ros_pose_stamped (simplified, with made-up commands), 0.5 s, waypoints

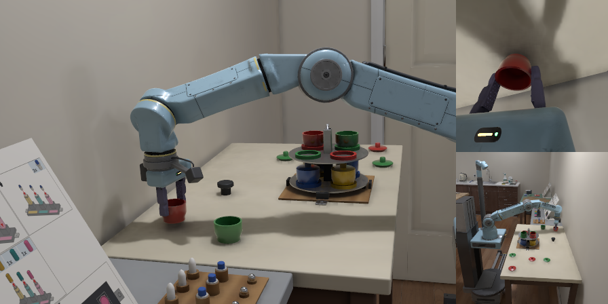R 739 155 905, 0 0 -100, 20 98 0, 53. Base. Camera 265 1160 1287, 31 -92 -24, -95 -30 -6
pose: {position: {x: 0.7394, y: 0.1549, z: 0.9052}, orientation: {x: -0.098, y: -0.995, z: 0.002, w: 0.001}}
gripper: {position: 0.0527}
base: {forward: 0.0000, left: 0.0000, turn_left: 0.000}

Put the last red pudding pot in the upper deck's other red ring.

pose: {position: {x: 0.5945, y: 0.0365, z: 0.9809}, orientation: {x: -0.171, y: -0.985, z: 0.000, w: 0.000}}
gripper: {position: 0.0428}
base: {forward: 0.0000, left: -0.0002, turn_left: 0.000}
